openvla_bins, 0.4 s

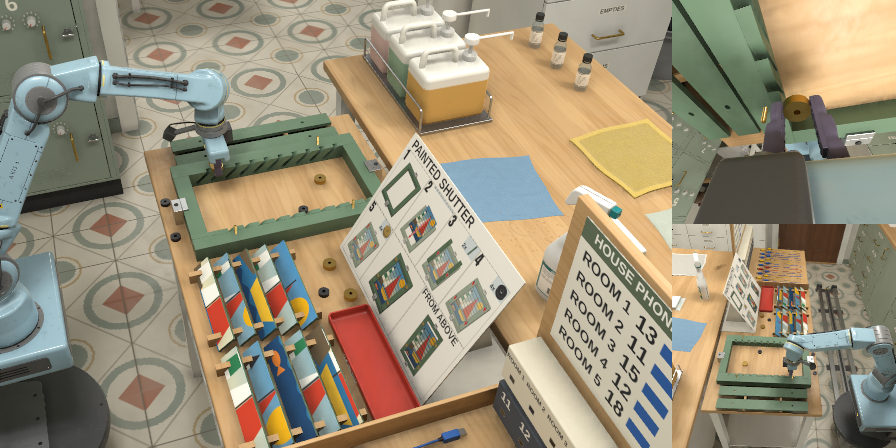R -273 -139 1739, -1 74 68, 31 64 -70, 26. Base. Camera 1968, 2 -74 -67

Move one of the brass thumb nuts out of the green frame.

58 132 122 128 125 126 0 128 128 128
